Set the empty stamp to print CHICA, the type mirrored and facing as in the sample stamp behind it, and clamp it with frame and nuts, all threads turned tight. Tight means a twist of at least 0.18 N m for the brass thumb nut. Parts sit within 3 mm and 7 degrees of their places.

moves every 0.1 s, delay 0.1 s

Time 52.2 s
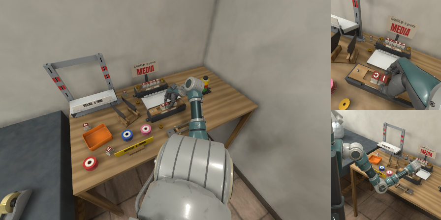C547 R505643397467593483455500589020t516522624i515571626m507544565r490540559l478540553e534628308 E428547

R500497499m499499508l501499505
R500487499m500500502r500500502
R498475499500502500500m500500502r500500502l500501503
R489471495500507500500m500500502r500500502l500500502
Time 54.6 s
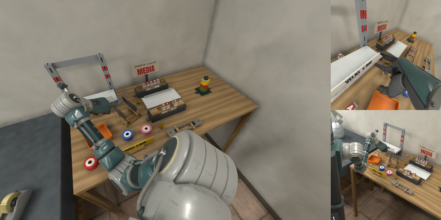C547 R414630367478593530580500560021t515522624i515572626m506544574r490540566l478539559e462622289 E428547

R455520483500517501500
R462529486500513501500
R472533489500508500500e486482509
R483528492500504500500e495490511
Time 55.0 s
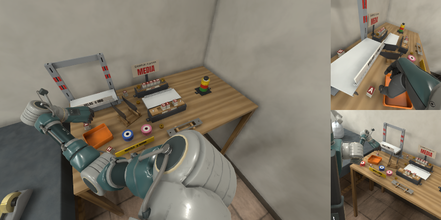C547 R398642362484593534590499544021t515522624i515572626m506544574r490540566l478539559e451611289 E428547

R492520496
R497510497
R499503498
hold
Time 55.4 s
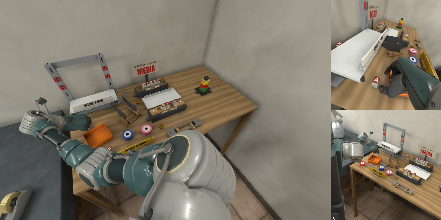C547 R395647361485593534591500542021t515522624i515572626m506544574r490540566l478539559e450610291 E428547

hold
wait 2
R502499499
hold
hold
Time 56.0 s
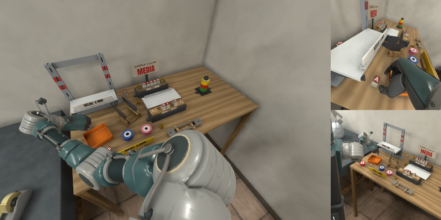C547 R395647361484593534591500542021t515522624i515572626m506544574r490540566l478539559e450610291 E428547

hold
R499505503500502500500
R496511508500504500500
R495514510500504500500
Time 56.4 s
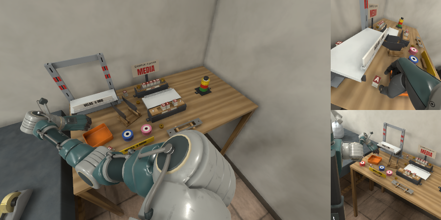C547 R394650363486593534592500539021t515522624i515572626m506544574r490540566l478539559e449607293 E428547

R496514508500503500500
R498512505
R499509502
R500504500
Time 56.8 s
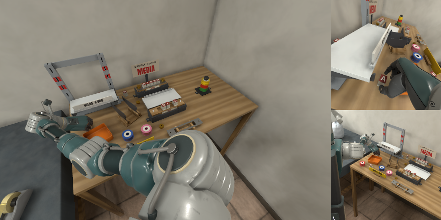C547 R393655366487593535593500537021t515522624i515572626m506544574r490540566l478539559e446601297 E428547

hold
hold
R502499499t501505500i500494499
hold
Rt500505500i500494500
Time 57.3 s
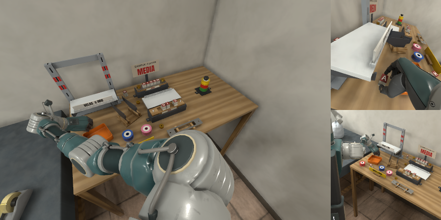C547 R393656366486593534593500537016t515525624i515568625m506544574r490540566l478539559e446601297 E428547

Rt500504500i500496500
Rt500504500i500496500
Rt500504500i500495500
Rt500501500i500498500
Rt500506498i501493498m500500499r500500499l500501499
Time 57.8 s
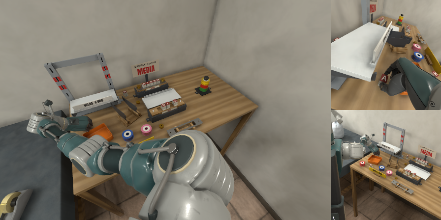C547 R393656366486593535593500537011t515528625i515564626m506544574r490540566l478539559e446601297 E428547

Rt501512496i502488496m500500497r500500497l501500497
Rt501514496i502487496l501501497
Rt501515496i502487496m500500497r500500497
Rm500500497r500500497l501501498
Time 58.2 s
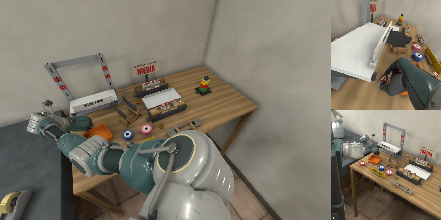C547 R393656366487593534593500537009t515529624i516563625m506544570r490540562l479540556e446601297 E428547

Rm500500497l500500498
Rm500500497r500500497l500500498
hold
R501492499m500500497r500501497l500501498
R501480499
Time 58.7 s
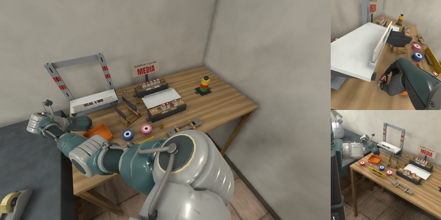C547 R393655366486593534593500537009t515530624i516563625m507544567r490540559l479540554e446601297 E428547

R501466498t502514496m500500497r500501498l500501498
R502455498501498500500
R509453501501494500500
R521459504500488500500m500501499r500501499l500501499
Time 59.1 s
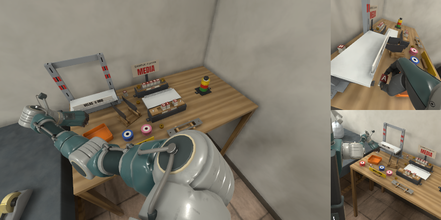C547 R394638366485593535591500541009t515529624i516563625m507544564r490541557l478541552e448604295 E428547

R532470507500484500500
R539482508500482500500
R541491509500481500500r499502499
R541493510500481500500
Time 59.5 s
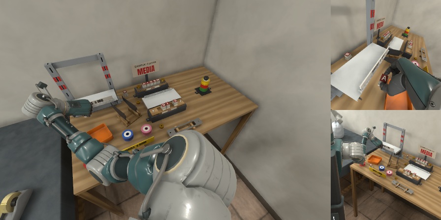C547 R406629369478593530580500560010t515529624i516563625m507545563r490542556l478542551e461619295 E428547

R540493510501481500500
R541493509501481500500
R541493509501481500500e540517511
R540493509500481499500e540514512
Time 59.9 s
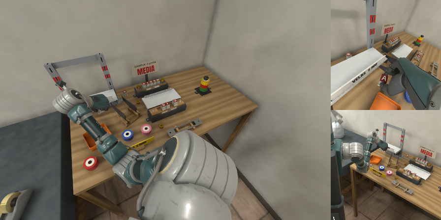C547 R425626374469593521557500582010t515529624i516563625m507545563r489543556l478542551e478628297 E428547

R540494510500481499500e539511511
R540496509500481500500e539509510
R540496509500481500500
R540496509500481500500
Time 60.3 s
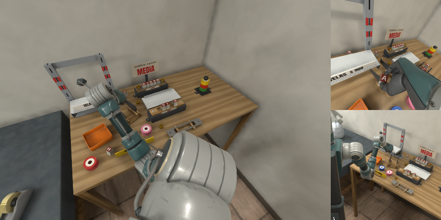C547 R442624378465593511531500595010t515529624i516563625m507545563r489543556l478542551e494633302 E428547

R540497509500481500500
R540498509500481501500
R540498510501481501500
R540498510501481500500
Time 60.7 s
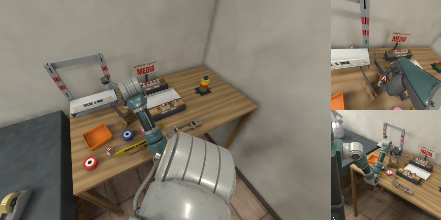C547 R456624381463593502507500600010t515529624i516563625m507545563r489543556l478542551e510634304 E428547

R539499509500481500500
R539500509500481500500
R540501509500481500500
R540502509500481500500
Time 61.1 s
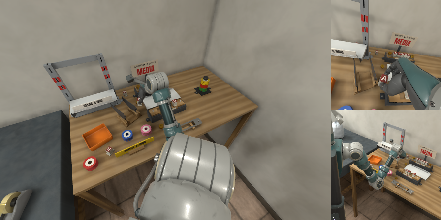C547 R473623385464593492478500598010t515529624i516563625m507545563r489543556l478542551e523631308 E428547

R540506509500483500500
R538515508501486500500
R531520506501490501500
R521518504500495500500
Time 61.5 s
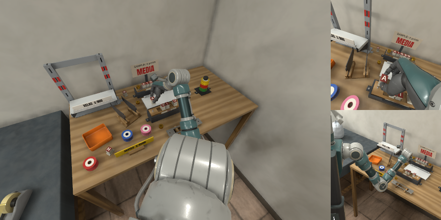C547 R489628389467593484456500590010t515529624i516563625m507545563r489543556l478542551e532629309 E428547

R511512502
hold
hold
R500499499
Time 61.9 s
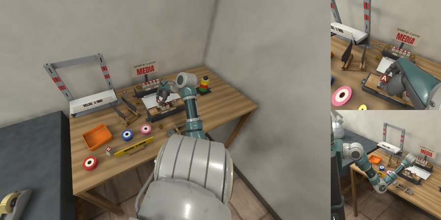C547 R494632390467593483454500589010t515529624i516563625m507545563r489543556l478542551e534629308 E428547

hold
R500502499500500499500
R499507500499501497500
R498512501498502495500
